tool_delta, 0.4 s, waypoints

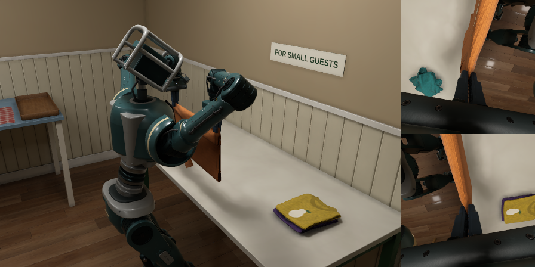R 64 511 1286, 0 100 0, 86 0 51, 4. L -124 509 1612, 0 100 1, -86 0 -50, 4. Base. Camera 874, 0 38 92, 100 0 0

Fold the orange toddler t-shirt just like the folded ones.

R500500500500500500498 L500500500500500500497 B500500500
